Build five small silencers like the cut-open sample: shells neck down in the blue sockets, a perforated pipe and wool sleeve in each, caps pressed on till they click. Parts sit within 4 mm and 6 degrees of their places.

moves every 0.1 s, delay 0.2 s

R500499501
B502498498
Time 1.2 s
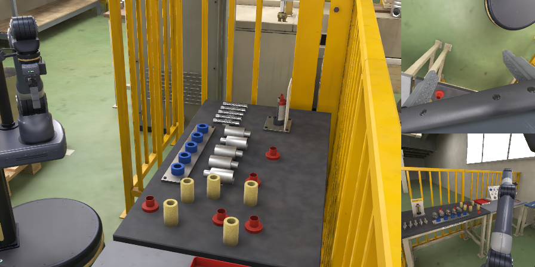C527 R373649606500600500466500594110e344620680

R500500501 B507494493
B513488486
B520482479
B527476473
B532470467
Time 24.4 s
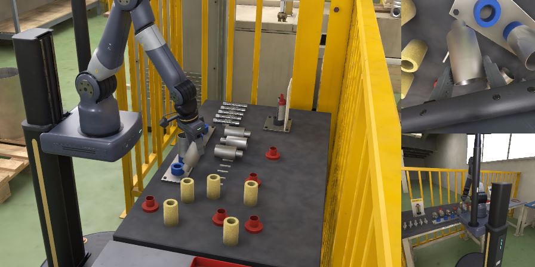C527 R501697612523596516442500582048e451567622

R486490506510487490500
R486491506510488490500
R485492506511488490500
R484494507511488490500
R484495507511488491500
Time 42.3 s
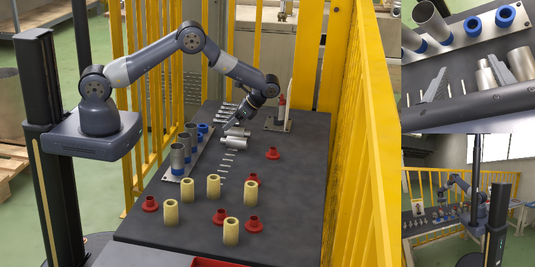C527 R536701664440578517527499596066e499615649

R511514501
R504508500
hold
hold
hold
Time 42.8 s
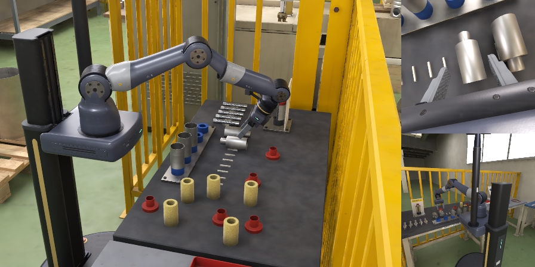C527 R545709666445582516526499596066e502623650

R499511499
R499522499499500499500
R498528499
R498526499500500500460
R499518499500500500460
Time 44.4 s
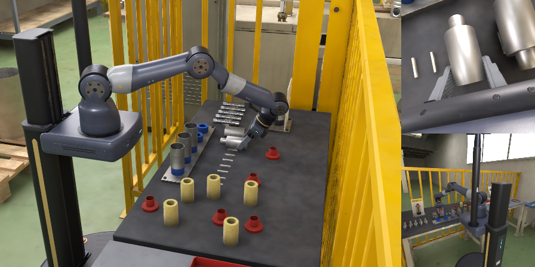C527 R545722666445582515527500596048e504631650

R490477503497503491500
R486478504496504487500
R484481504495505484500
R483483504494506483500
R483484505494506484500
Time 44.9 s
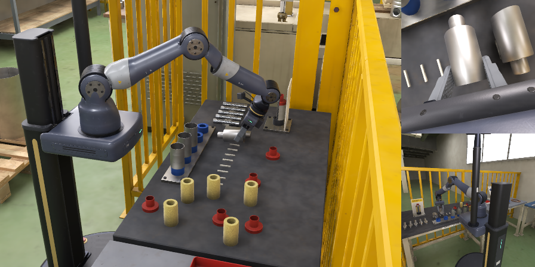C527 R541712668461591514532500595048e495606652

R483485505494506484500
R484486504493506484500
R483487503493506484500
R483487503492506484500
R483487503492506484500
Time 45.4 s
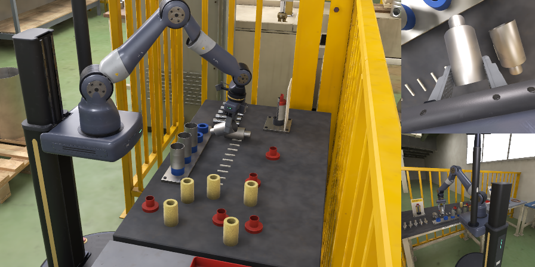C527 R532705670492600504543500590048e478585656

R483487504491506484500
R483488503491506485500
R483488503491506485500
R483488502491506485500
R483488502490506485500
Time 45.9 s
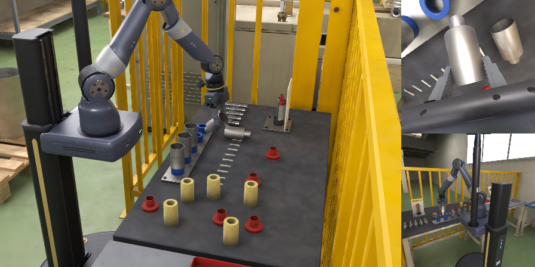C527 R524699673521597487553500585048e463574662

R482488502490507485500
R483489503490507486500
R483490502489506486500
R482491502489506486500
R482492502489506485500
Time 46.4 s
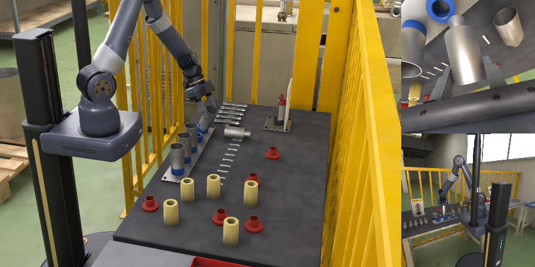C527 R515693675543584466562500579048e454571671

R482493502489506486500
R484498502489506488500
R486503501491505490500
R491507500494503494500
R494509499497502497500
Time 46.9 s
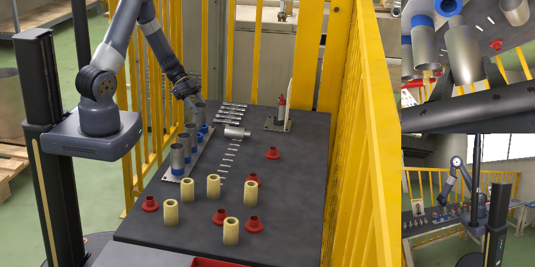C527 R506691676556562445570500572048e451577685

R497507499
hold
R500499499500500500500
hold
R499500500
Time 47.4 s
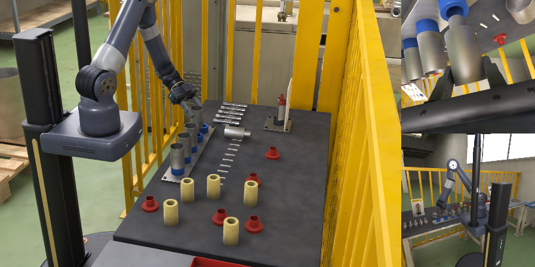C527 R504694676557557441572500570048e453580689

R499504500
R500509500
R500513499
R500515499
R500515500
R499513499
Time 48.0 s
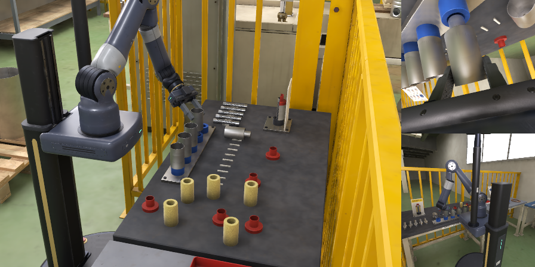C527 R504698677557557441572500570048e455585693

R499507499
hold
hold
hold
R499500499500500500510
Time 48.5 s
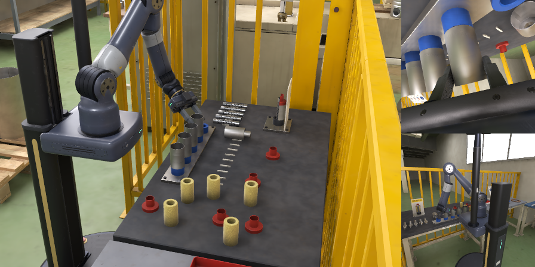C527 R504703677557557441572500570048e457587695

R499500499500500500509
hold
R500499499
R500496499
R500491499
R500481499
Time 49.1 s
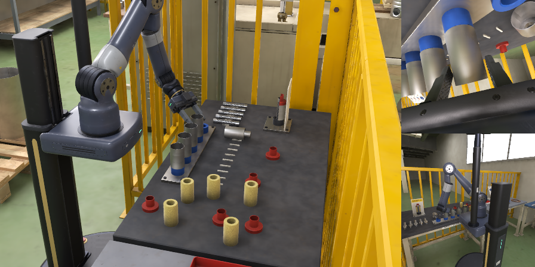C527 R504703677557557441572500570057e457587695

R500468499
R501463500500499500500
R505467502500497500500
R513479504501495501509
R521495508502491502500
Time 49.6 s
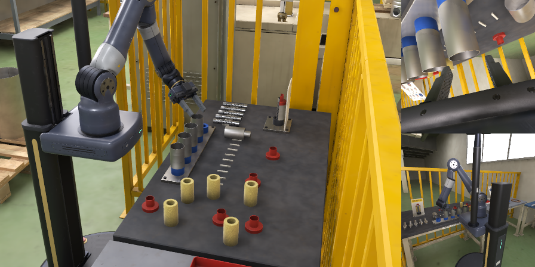C527 R504689677558558442571500571057e449576685

R529510511503487503500
R536523514503484504500
R538530514503483505500
R539533515503483505500
R536532514503483505500
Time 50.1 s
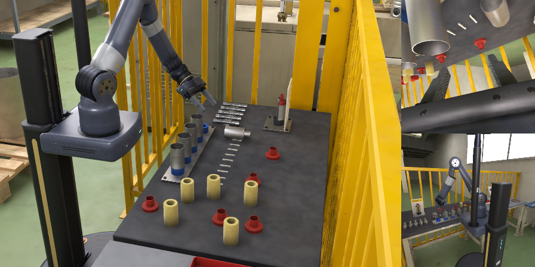C527 R519692683565563458554500584066e458579683

R533530513502484505500
R526524511502487504500
R517516507502492502500
R508508503501495501500
hold
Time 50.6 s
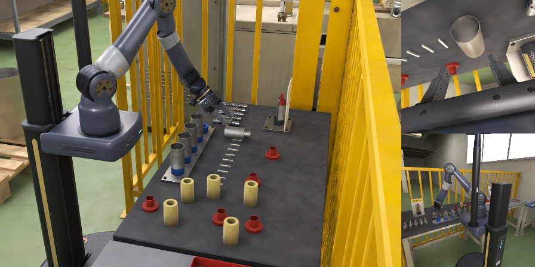C527 R537707689568570478530501596066e471589683

R500500500
hold
hold
hold
R500510499
R500521499
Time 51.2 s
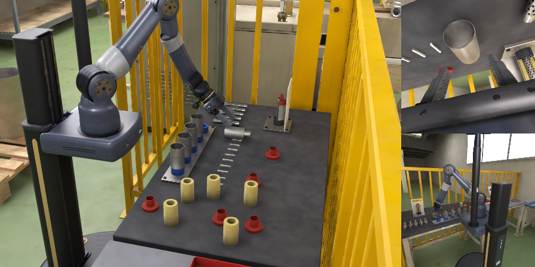C527 R538709690568570481527500596066e471590682

R500528499
R499527500501500500460
R499518500501500500460
R499508499500500500460
R499501499500500500460
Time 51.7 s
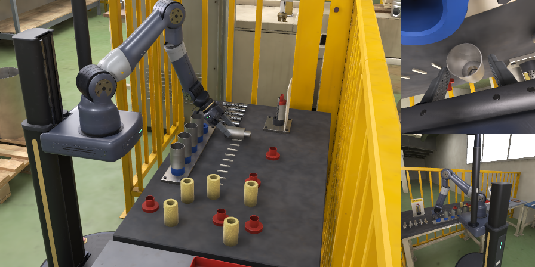C527 R538721690568571481527500596057e477599687

R499500499500500500460
R499500499500500500490
R499500499500500500490
R499500499500500500490
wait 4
R499494499
R499486500
R499473500
R498464500501500501500
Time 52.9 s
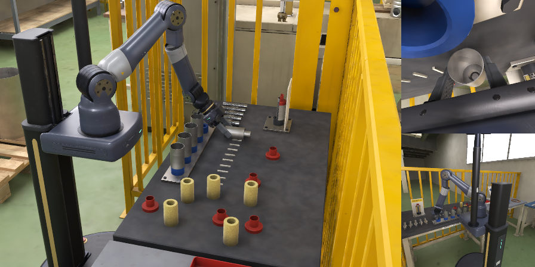C527 R538720690568571481527500596048e476598686

R496466500502500505500
R493475500502500510500
R490482501503500514500
R488487502504500516500
R487490503505500517500
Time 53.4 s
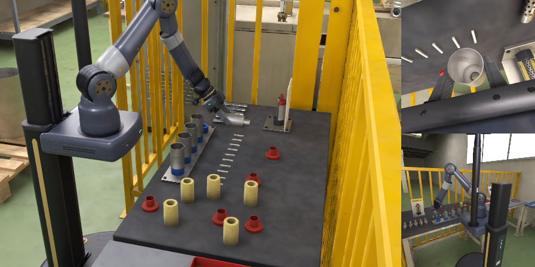C527 R536706690560578483527500596048e468584678

R487492504505500518500
R487492503505500519500
R486492503505500518500
R486492503505500518500
R486492503505500518500
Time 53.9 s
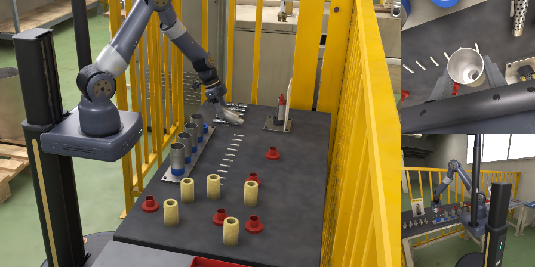C527 R529701692532594491527500596048e466579671

R486492503505500518500
R485491503505500519500
R485491503505500519500
R486491502505500518500
R486490502505500518500
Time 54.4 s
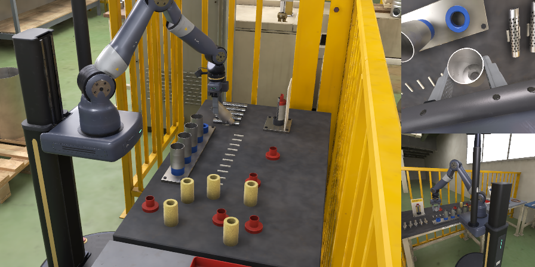C527 R522697695499600501527500596048e469580668

R485490502504500518500
R485489503504500518500
R486489503505500518500
R487489502505500518500
R486489502505500518500
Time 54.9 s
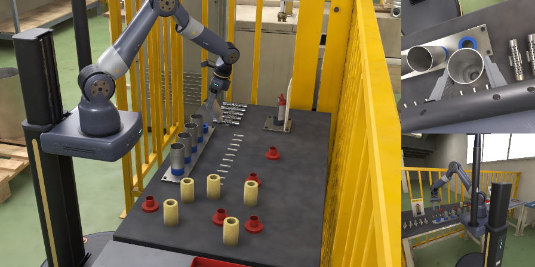C527 R515691697466593510527500596048e475584666

R486491502505500518500
R487495502504500517500
R490504502504500514500
R492513501503500510500
R495516500502500506500
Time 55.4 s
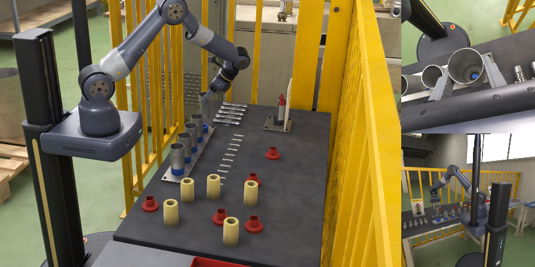C527 R508688699438577517527500596048e482592666

R497513500
R498507499500500501500
hold
hold
hold
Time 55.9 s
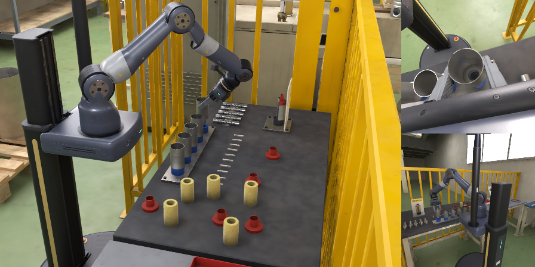C527 R507694699432571519527500596048e486597667

R500504500500500499500
R500509500
R499513499
R499514499
R499514499
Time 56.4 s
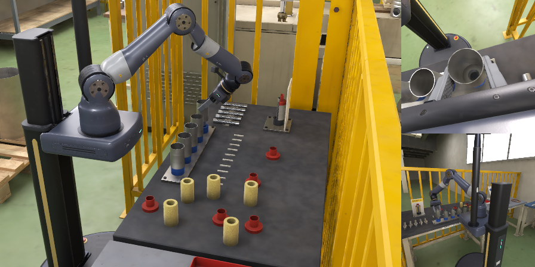C527 R507698699433571519527500596048e487599667

R499512499
R499507499
hold
hold
R499499500500500500510
